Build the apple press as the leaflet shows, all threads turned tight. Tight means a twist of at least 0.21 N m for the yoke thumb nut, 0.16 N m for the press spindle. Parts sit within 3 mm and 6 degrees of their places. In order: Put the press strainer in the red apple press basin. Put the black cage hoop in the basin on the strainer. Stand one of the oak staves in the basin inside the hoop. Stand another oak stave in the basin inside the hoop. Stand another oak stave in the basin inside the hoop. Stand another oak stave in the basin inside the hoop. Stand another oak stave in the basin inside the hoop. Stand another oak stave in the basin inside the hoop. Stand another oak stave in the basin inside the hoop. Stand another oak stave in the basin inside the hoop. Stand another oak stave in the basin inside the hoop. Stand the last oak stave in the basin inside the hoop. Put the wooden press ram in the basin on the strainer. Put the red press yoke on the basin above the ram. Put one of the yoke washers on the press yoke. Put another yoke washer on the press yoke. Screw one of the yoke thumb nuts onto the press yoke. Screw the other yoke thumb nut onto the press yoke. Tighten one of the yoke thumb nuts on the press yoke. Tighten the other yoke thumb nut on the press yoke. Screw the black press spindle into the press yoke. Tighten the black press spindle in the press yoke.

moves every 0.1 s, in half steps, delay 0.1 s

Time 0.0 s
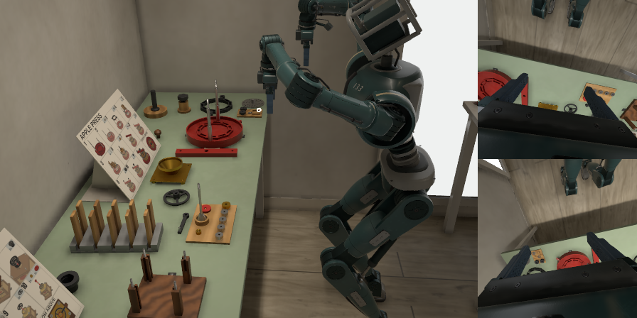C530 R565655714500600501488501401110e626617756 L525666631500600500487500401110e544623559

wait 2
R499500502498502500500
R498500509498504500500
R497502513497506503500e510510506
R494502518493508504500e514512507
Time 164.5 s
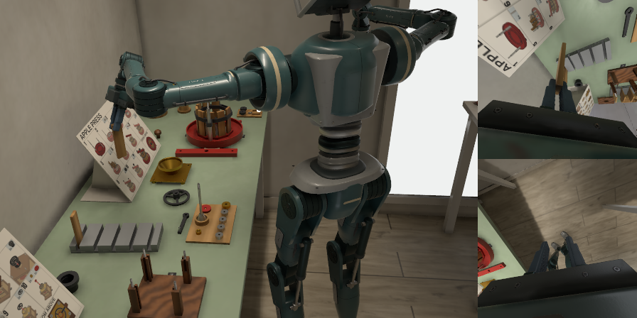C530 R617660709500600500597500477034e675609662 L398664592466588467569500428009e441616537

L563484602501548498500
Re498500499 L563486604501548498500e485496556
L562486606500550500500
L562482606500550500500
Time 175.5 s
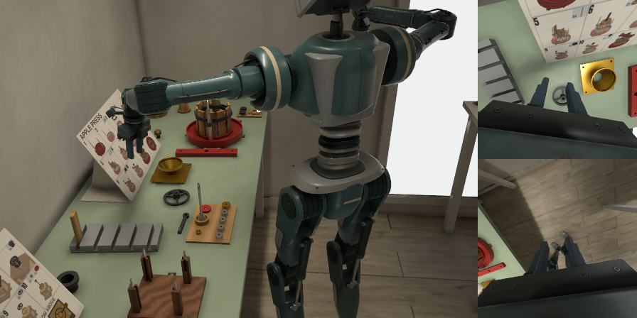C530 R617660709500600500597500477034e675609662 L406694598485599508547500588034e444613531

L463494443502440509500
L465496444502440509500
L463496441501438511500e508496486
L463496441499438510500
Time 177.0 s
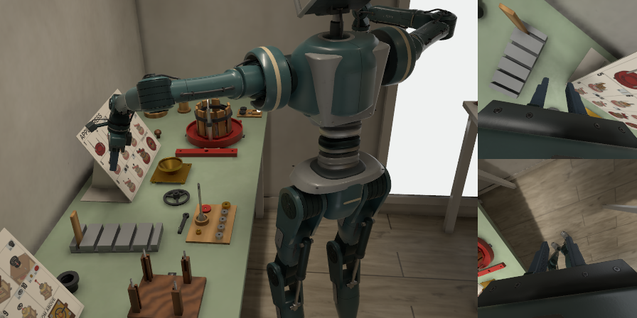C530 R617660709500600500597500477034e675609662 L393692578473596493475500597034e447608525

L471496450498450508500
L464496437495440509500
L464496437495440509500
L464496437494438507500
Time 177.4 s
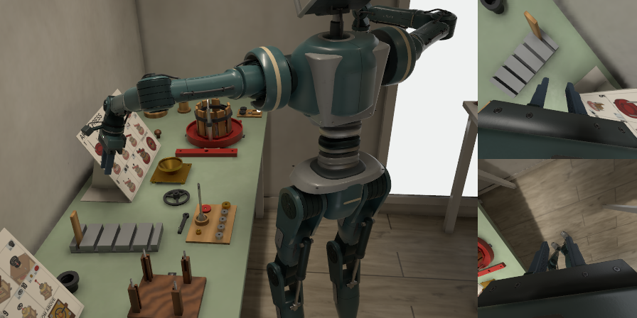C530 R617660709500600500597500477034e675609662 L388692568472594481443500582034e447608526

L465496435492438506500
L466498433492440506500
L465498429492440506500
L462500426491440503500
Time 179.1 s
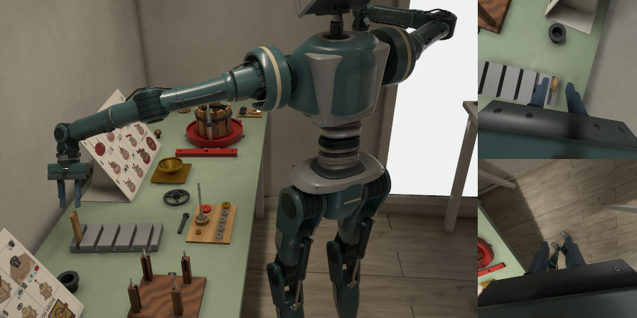C530 R617660709500600500597500477034e675609662 L371703535499588453400500502034e439626545

L500540500
L500528500
L500520500
hold
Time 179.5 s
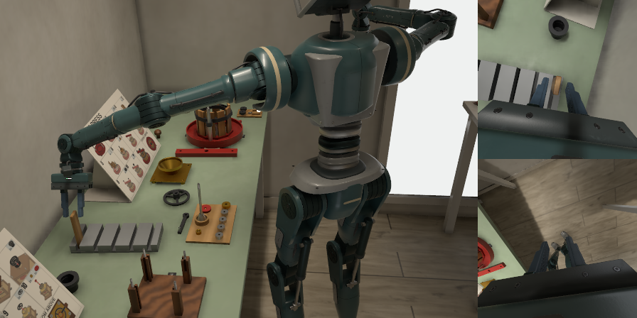C530 R617660709500600500597500477034e675609662 L371710535499588453400500503034e439630548

hold
hold
L500500500
L500500500499500502466
hold
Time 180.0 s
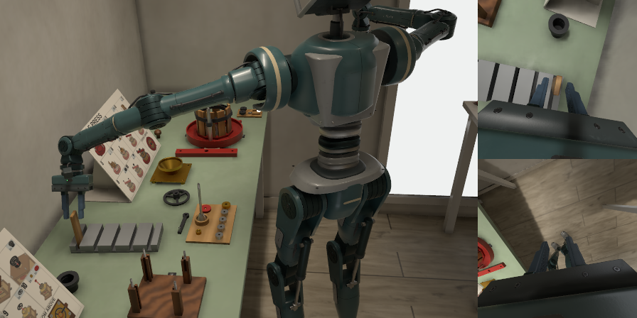C530 R617660709500600500597500477034e675609662 L371711535499588453400500503034e439631549

L501500498500500500500
hold
hold
hold
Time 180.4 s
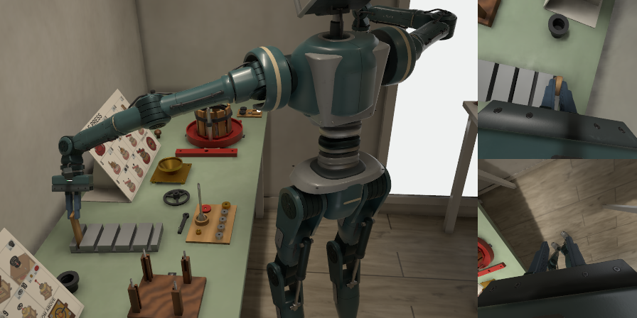C530 R617660709500600500597500477034e675609662 L371711535498588453400500503010e439631549

L499496502
L500470500
L503442505
L514428529500508500500
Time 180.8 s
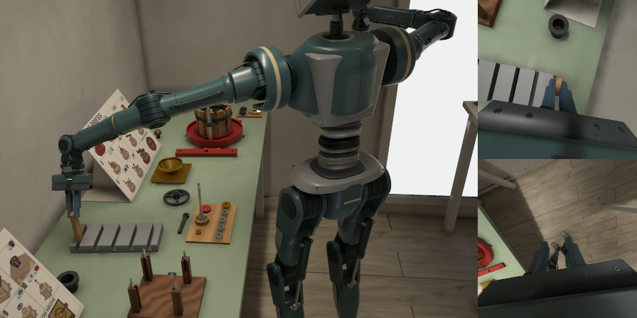C530 R617660709500600500597500477034e675609662 L371707535498588452400500503009e439626545

L526434560500520500500
L537448586500528500500
L545464601500534500500
L547476610501540498500
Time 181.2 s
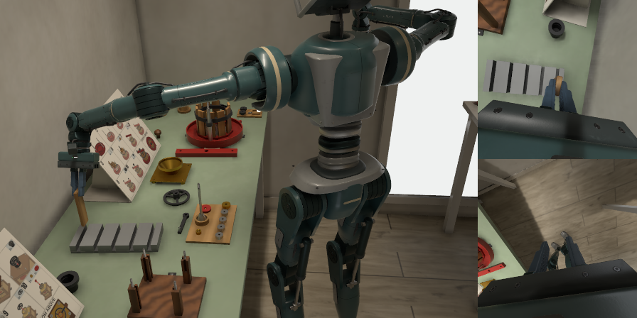C530 R617660709500600500597500477034e675609662 L376695546492588453401499516009e441618538

L547480610501544498500
L548482612501546498500
L548482612500546500500
L547484614500546500500
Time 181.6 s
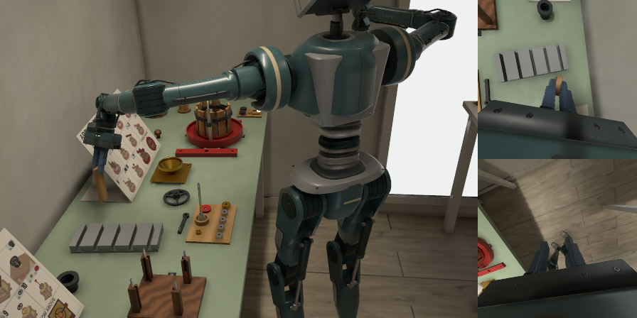C530 R617660709500600500597500477034e675609662 L386690570478588458411500546009e441617536

L548484612500546500500
L547486614501544498500
L546486612501542498500e486518546
L546486605502536501500e488516553
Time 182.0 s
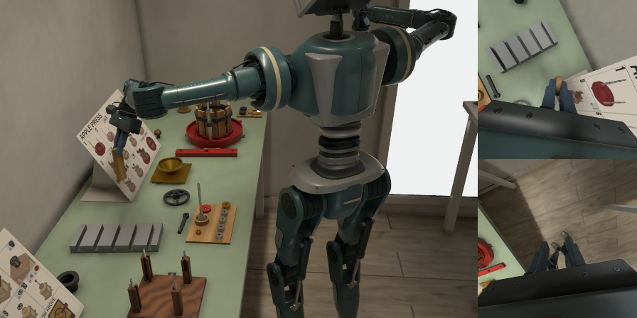C530 R617660709500600500597500477034e675609662 L396687594466588468431500573009e439621543

L541486594502530501500e491518552
L533492572500522500500e493516544
L522492552500514500500
L512496529
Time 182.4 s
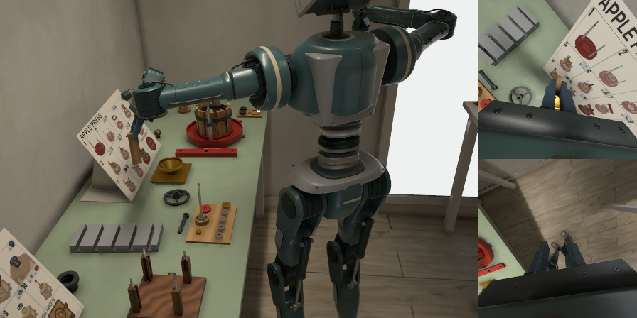C530 R617660709500600500597500477034e675609662 L405684614459588477450500586009e437624553

hold
hold
hold
hold
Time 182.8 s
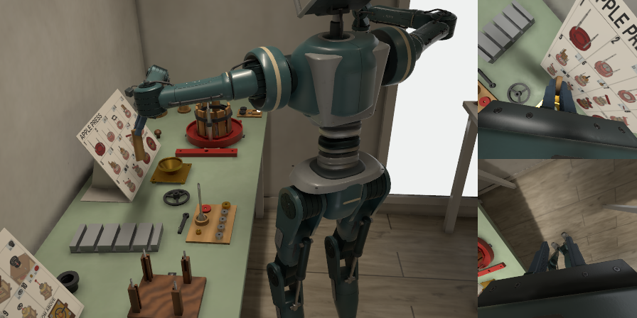C530 R617660709500600500597500477034e675609662 L406683618459588478452500588009e437625556

B500500499
B500501490
B501503473
B502505455
B503506443
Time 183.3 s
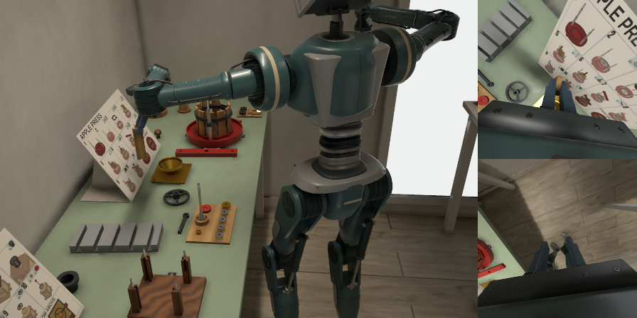C530 R621660707500600500597500474034e677609659 L407684623458588479455500589009e436625560

B503507438
B502507439
B502506448
B501504464
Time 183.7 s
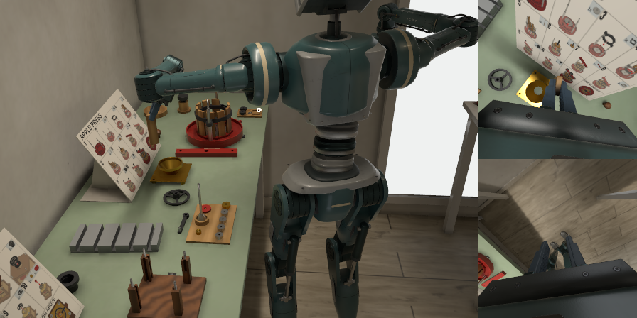C530 R643660695500600500590500455034e689609634 L417684655455588488473500596009e432625590

B501502483
hold
hold
hold
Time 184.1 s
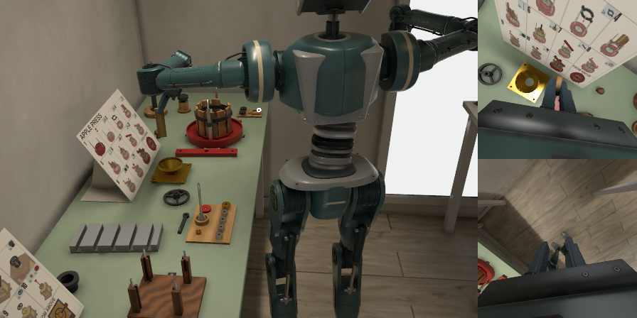C530 R647660692500600500587500451034e690609631 L420683662454588490478500598009e432625594

hold
hold
L520490522500506500500
L539480548500514500500
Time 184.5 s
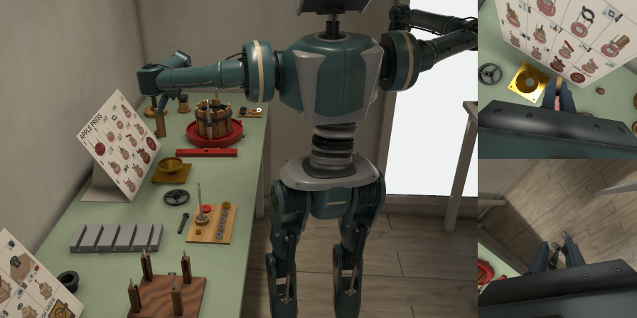C530 R647660692500600500587500451034e690609631 L420683662454588490478500598009e432625593

L559472571500522500500
L569468583500528500500
L575462591500532500500
L577462593500536500500
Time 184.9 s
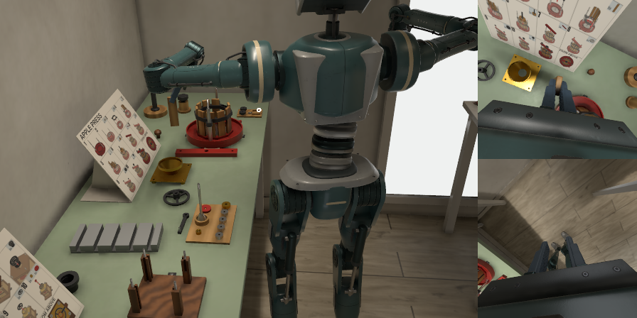C530 R647660692500600500587500451034e690609631 L433677678453588498496500600009e435627605

L577464593500540500500
L579464593500542500500
L579466595500542500500
L579468595502542500500
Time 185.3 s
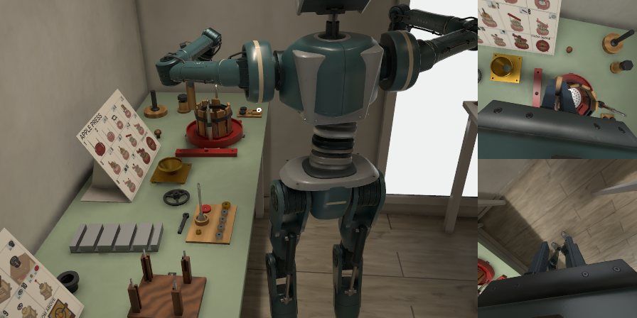C530 R647660692500600500587500451034e690609631 L452668700455589513529501596009e445627625

L581474595502542500500e551484567
L583480595500540500500
L583494595500538500500
L579512591502534500500
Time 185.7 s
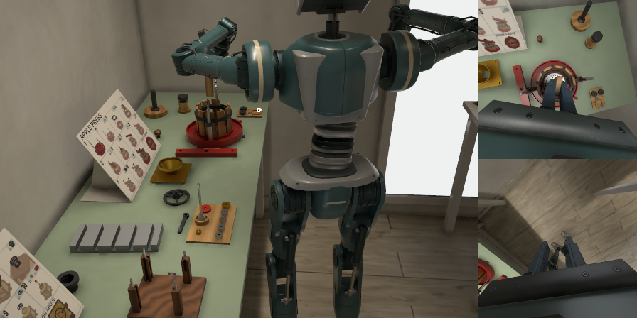C530 R647660692500600500587500451034e690609631 L468664718460589524553501585009e454625636

L559544571502526500500
L538570544502520500500
L516574518
L502558504
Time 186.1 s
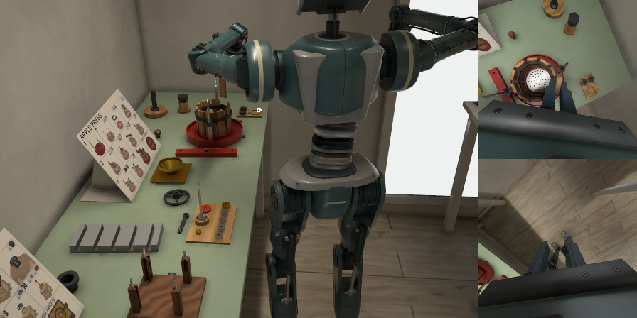C530 R647660692500600500587500451034e690609631 L479674731465588531568500574009e466627645

L500534500
hold
hold
hold
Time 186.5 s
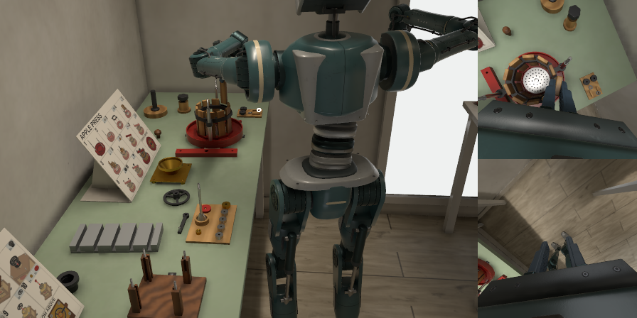C530 R647660692500600500587500451034e690609631 L479680731466588532567500574009e467631645

hold
hold
hold
L498498498
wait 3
L502504502
